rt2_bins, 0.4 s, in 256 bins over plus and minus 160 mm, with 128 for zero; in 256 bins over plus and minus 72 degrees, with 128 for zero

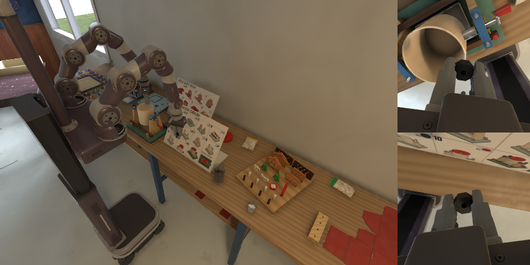R 403 -252 183, 0 0 -100, 39 -92 0, 22. L 434 60 267, 0 0 -100, -60 -80 0, 22. Base. Camera -214 -950 993, 57 49 -65, 66 -76 0

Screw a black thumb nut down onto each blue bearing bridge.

0 128 128 128 128 128 128 254 128 128 128 128 128 128 254 125 164 128
